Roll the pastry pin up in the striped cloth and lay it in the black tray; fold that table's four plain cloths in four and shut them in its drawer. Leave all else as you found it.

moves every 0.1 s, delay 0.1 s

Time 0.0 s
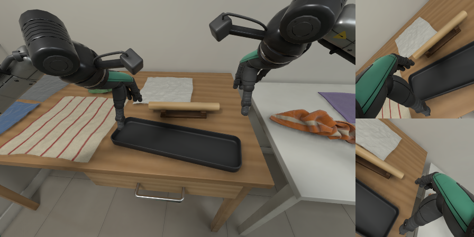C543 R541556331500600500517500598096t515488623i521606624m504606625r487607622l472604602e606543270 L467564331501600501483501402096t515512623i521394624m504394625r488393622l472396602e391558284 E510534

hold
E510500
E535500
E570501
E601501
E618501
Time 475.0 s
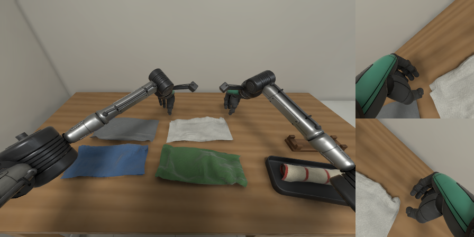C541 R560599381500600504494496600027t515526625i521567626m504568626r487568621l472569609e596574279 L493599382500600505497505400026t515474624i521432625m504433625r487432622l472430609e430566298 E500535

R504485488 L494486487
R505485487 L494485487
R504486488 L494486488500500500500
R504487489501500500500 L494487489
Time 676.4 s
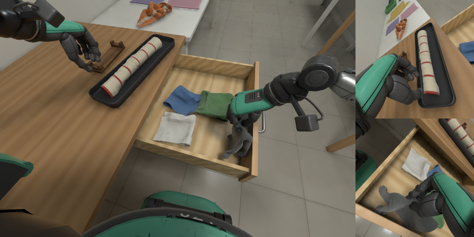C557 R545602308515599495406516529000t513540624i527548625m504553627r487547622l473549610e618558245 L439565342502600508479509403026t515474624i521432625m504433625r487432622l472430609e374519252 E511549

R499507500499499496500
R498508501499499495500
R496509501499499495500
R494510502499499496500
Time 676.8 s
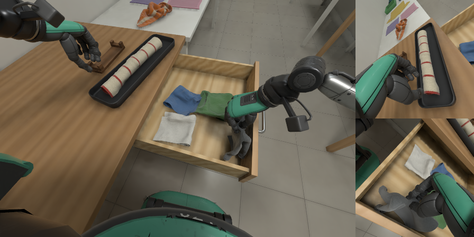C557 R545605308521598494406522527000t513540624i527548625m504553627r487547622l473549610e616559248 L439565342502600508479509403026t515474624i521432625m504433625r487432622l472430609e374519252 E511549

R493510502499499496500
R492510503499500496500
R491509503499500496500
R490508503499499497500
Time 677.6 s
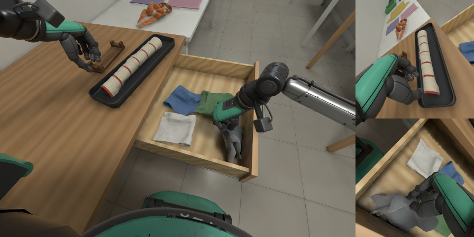C557 R538613310530595492408531525000t513540624i527548625m504553627r487547622l473549610e609564256 L439565342502600508479509403026t515474624i521432625m504433625r487432622l472430609e374519252 E511549

R488505504500501501500
R488505504
R488504504501500501500
R489505504501501501500
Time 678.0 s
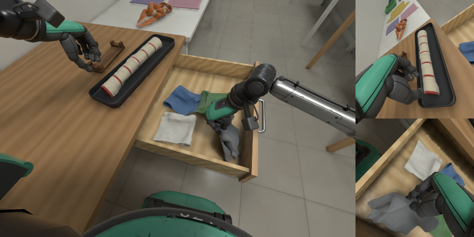C557 R533615312529595491408530526000t513540624i527548625m504553627r487547622l473549610e606566259 L439565342502600508479509403026t515474624i521432625m504433625r487432622l472430609e374519252 E511549

R489505503501501502500
R489505503501501502500
R489505503501500503500
R490505504501500503500
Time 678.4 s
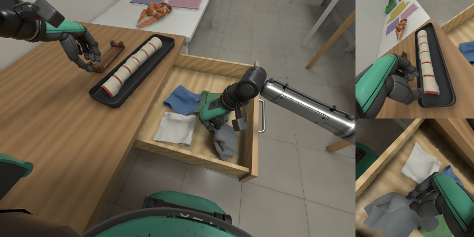C557 R528617314526596492408527528000t513540624i527548625m504553627r487547622l473549610e603568261 L439565342502600508479509403026t515474624i521432625m504433625r487432622l472430609e374519252 E511549

R491505503501501502500
R492504503501501502500
R493503502
R495502502500500502500
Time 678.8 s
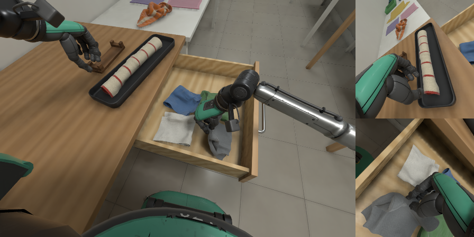C557 R524619315523597493407524529000t513540624i527548625m504553627r487547622l473549610e601570262 L439565342502600508479509403026t515474624i521432625m504433625r487432622l472430609e374519252 E511549

R496502501
hold
hold
hold
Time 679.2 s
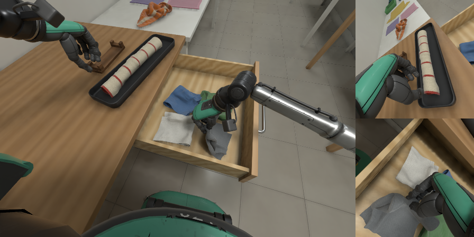C557 R523620316521597493407522529000t513540624i527548625m504553627r487547622l473549610e601570262 L439565342502600508479509403026t515474624i521432625m504433625r487432622l472430609e374519252 E511549

hold
R500501500
R499502500
R497504500501500501500
R497504500
R498505500501500501500
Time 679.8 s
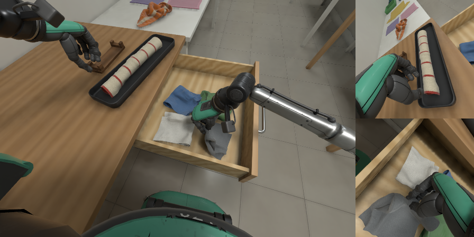C557 R522622316520598494407521529000t513540624i527548625m504553627r487547622l473549610e600571262 L439565342502600508479509403026t515474624i521432625m504433625r487432622l472430609e374519252 E511549

R498505500
R497505500500501501500
R497504500500501502500
R498505500
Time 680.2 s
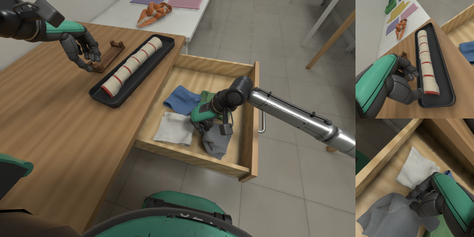C557 R521624316519598494406520530000t513540624i527548625m504553627r487547622l473549610e600572261 L439565342502600508479509403026t515474624i521432625m504433625r487432622l472430609e374519252 E511549

R499505500501500501500
R498505500501500501500
R498505500
R498505499500500502500
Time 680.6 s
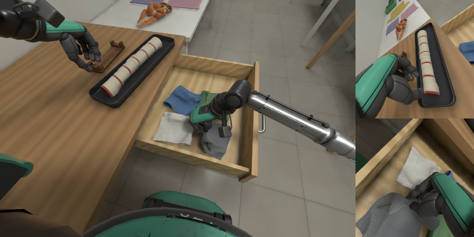C557 R520626316517598495406518530000t513540624i527548625m504553627r487547622l473549610e600573260 L439565342502600508479509403026t515474624i521432625m504433625r487432622l472430609e374519252 E511549

R498505499
R499505500501500501500e501499499
R499504500501500501500
hold
